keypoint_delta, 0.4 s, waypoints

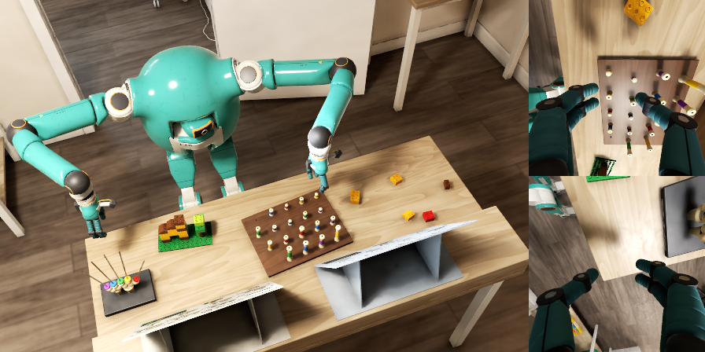R -632 1449 931, 0 100 -1, 9 -1 -100, 52, tips 0 -35 145, 12 34 146, -12 34 146. L 94 1469 1091, -1 100 1, 35 1 -94, 51, tips 0 35 145, 12 -33 146, -12 -33 146. Base. Camera 2362, -5 79 61, 100 6 0

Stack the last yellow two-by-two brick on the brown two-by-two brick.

R500500500500500505500500496t500499500i500500500m500500500 L640516541509500498495500502t500500500i500500500m500500500 B500500500
